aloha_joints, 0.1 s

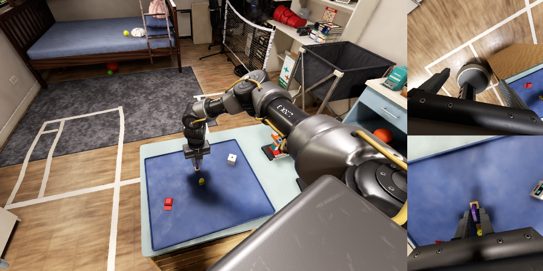R joints 79 28 -119 70 -54 2 -27, 565 -310 64, -1 0 -100, -30 -95 0, 20. L joints 117 48 -126 133 -67 3 -162, 399 320 299, 0 -1 -100, 48 -88 1, 110. Torso joints 802. Base. Camera 118 -45 779, 58 -39 -72, -56 -83 0
[2.039, 0.840, -2.194, 2.313, -1.166, 0.055, -2.830, 1.00, 1.376, 0.493, -2.086, 1.221, -0.949, 0.038, -0.479, 0.19, 0.802, 0.000, 0.000, 0.000]

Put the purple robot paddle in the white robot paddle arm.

[2.039, 0.839, -2.194, 2.313, -1.166, 0.056, -2.829, 1.00, 1.368, 0.498, -2.084, 1.227, -0.935, 0.023, -0.478, 0.00, 0.802, 0.000, 0.000, 0.000]
